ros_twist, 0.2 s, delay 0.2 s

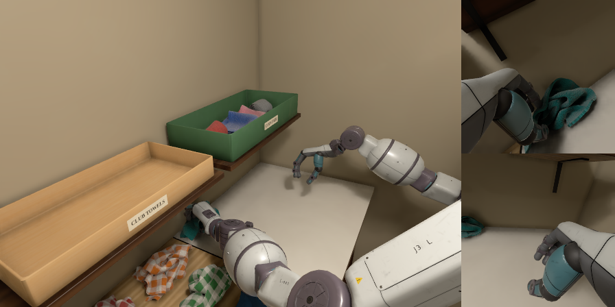R 649 -258 904, 18 40 -90, 96 -25 8, 44, tips 21 26 153, 30 90 155, 6 90 154. L 889 150 824, 65 -12 -75, -73 15 -66, 38, tips 22 -29 153, 30 -87 155, 5 -88 154. Base. Camera 200 774 1518, 57 -71 -41, -79 -61 -5

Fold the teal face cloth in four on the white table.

right_twist: {linear: {x: 0.000, y: 0.000, z: 0.000}, angular: {x: 0.00, y: 0.00, z: 0.00}}
right_gripper: {position: 0.044}
right_thumb: {thumb_x: 0.000, thumb_y: 0.000, thumb_z: 0.000}
right_index: {index_x: 0.000, index_y: 0.000, index_z: 0.000}
right_middle: {middle_x: 0.000, middle_y: 0.000, middle_z: 0.000}
left_twist: {linear: {x: 0.001, y: 0.007, z: 0.004}, angular: {x: -0.02, y: -0.02, z: -0.25}}
left_gripper: {position: 0.022}
left_thumb: {thumb_x: 0.002, thumb_y: -0.048, thumb_z: -0.010}
left_index: {index_x: 0.000, index_y: 0.030, index_z: -0.008}
left_middle: {middle_x: -0.002, middle_y: 0.019, middle_z: -0.005}
cmd_vel: {linear: {x: 0.000, y: 0.000}, angular: {z: 0.00}}
